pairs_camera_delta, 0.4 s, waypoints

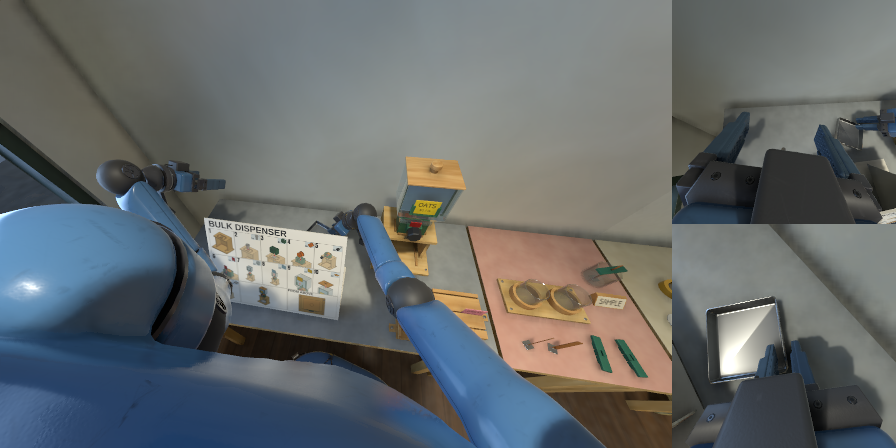R -10 21 919, -47 24 85, 58 -65 50, 22. L -397 -137 694, 29 -16 94, 92 31 -24, 94. Base. Camera 770, 0 -61 -79

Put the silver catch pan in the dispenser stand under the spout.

R: position x=+0 y=+0 z=+0 grip=-22 | L: position x=+0 y=+0 z=+0 | base forward=+0 left=+0 turn_left=+0.0
